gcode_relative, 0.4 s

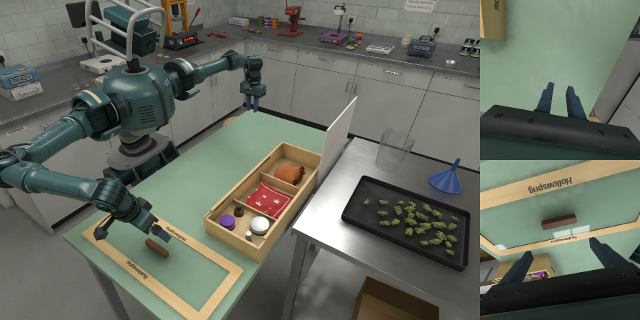R 447 -354 115, 0 39 -92, -100 0 0, 110. L 329 369 171, 0 -1 -100, -100 -1 0, 25. Base. Camera 964 -664 763, -45 67 -59, 83 56 0

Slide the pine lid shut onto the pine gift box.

M100 (base) 0.0 -0.6 0.0
